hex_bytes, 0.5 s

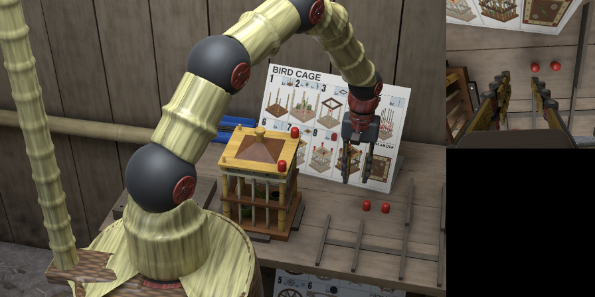R 305 1144 1470, -2 100 -1, 96 1 -28, 36. Base. Camera 1261, -3 58 81, 100 4 0

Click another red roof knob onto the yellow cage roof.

813982A9F800800800BAE800800800
